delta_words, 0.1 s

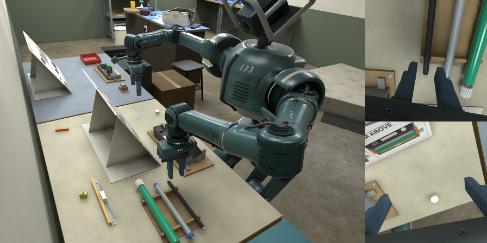R -190 499 1085, 0 100 1, -36 -1 93, 110. L 8 566 601, 0 100 -3, -92 -1 -40, 27. Base. Camera 657, 3 53 85, 100 -5 0

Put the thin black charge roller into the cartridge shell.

R near 1 tipaway 0 L left 7 down 21 away 15 tipaway 2 ccw 8 B500500500
